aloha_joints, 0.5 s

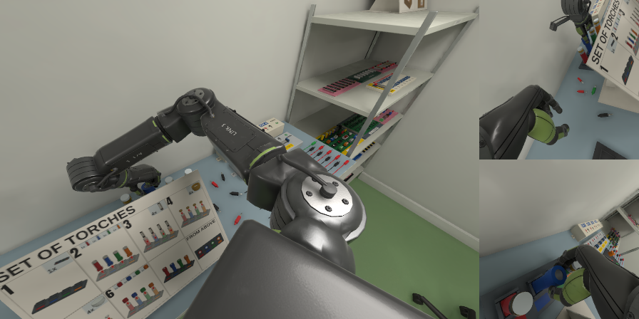R joints 93 27 -110 87 -109 101 -37, 523 -221 125, -1 -1 -100, 12 -99 1, 31, tips 15 24 124, 24 70 125, 7 68 125, -10 42 57, -22 41 51. L joints 98 49 -98 84 113 -55 -31, 557 196 232, 0 0 -100, -50 87 0, 13, tips 15 -27 124, 15 -66 125, 7 -44 74, -10 -40 66, -21 -39 60. Torso joints 469. Base. Head -59 44. Camera 67 -69 621, 37 -62 -70, -86 -51 0
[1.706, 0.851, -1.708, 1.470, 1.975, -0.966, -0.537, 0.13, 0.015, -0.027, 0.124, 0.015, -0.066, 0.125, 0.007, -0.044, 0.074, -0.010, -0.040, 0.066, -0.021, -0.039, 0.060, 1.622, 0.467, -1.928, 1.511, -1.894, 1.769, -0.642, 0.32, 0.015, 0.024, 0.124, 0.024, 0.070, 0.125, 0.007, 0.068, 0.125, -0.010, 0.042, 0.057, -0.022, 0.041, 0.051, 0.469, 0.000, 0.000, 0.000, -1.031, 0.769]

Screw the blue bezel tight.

[1.706, 0.852, -1.708, 1.472, 1.974, -0.965, -0.536, 0.13, 0.016, -0.027, 0.124, 0.015, -0.066, 0.125, 0.007, -0.044, 0.074, -0.010, -0.040, 0.066, -0.021, -0.039, 0.060, 1.643, 0.369, -1.990, 1.309, -1.661, 1.811, -0.426, 0.16, 0.017, 0.036, 0.122, 0.023, 0.062, 0.124, 0.006, 0.065, 0.124, -0.010, 0.043, 0.057, -0.022, 0.041, 0.051, 0.469, 0.000, 0.000, 0.000, -1.029, 0.769]
